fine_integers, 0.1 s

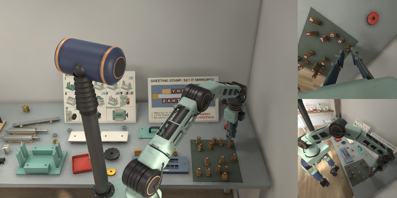R 640 223 879, 0 0 -100, 95 31 0, 26. Base. Camera -286 -713 2015, 37 73 -58, 88 -47 -4
64019,22287,87892,-18396,-25467,2,2600,0,0,0

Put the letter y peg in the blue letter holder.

64043,22294,86296,-18391,-25471,-1,2600,-19,14,0
